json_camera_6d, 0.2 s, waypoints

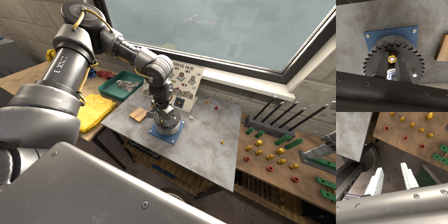R 477 132 357, 0 66 75, 98 -14 12, 39. L -26 46 593, 0 66 76, -69 -54 48, 16. Base. Head 22 49. Camera 607, 0 -66 -75
{"right": {"position": [0.477, 0.132, 0.357], "rotation": [-0.183, -0.741, 0.647, 0.983, -0.140, 0.118], "gripper": 0.039}, "left": {"position": [-0.026, 0.046, 0.593], "rotation": [-0.723, 0.523, -0.451, -0.691, -0.545, 0.475], "gripper": 0.016}, "base": [0.000, 0.000, 0.000], "head": [0.391, 0.852]}

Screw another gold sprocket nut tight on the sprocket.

{"right": {"position": [0.477, 0.132, 0.357], "rotation": [-0.183, -0.741, 0.646, 0.983, -0.140, 0.118], "gripper": 0.039}, "left": {"position": [-0.027, 0.047, 0.592], "rotation": [-0.981, 0.144, -0.130, -0.194, -0.742, 0.642], "gripper": 0.000}, "base": [0.000, 0.000, 0.000], "head": [0.390, 0.852]}
